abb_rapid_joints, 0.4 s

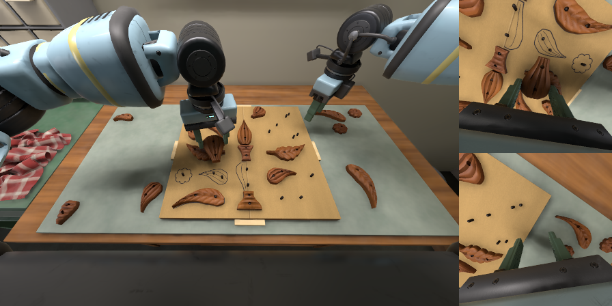R joints 139 41 -105 85 -78 85 -1, 594 -264 73, 1 1 -100, 68 -73 0, 52. L joints 129 21 -88 102 95 -93 -86, 477 43 75, 1 0 -100, -21 98 0, 55. Torso joints 300. Base. Head 0 55. Camera 219 0 389, 57 0 -82, 0 -100 0
T_ROB_R: MoveAbsJ [138.7,41.1,-104.9,84.8,-78.4,85.4,-0.9], vmax, fine, tool0;
T_ROB_R: g_MoveTo 52.2;
T_ROB_L: MoveAbsJ [129.3,20.9,-88.0,102.3,95.4,-92.6,-86.1], vmax, fine, tool0;
T_ROB_L: g_MoveTo 54.9;
Set_torso [300.0];
Set_base [0.0,0.0,0.0];
Set_head [0.0,55.0];

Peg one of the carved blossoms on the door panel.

T_ROB_R: MoveAbsJ [137.5,51.2,-105.5,84.7,-80.8,86.0,-23.1], vmax, fine, tool0;
T_ROB_L: MoveAbsJ [128.0,9.4,-87.8,102.6,94.9,-91.5,-83.4], vmax, fine, tool0;
T_ROB_L: g_MoveTo 45.0;
Set_torso [303.8];
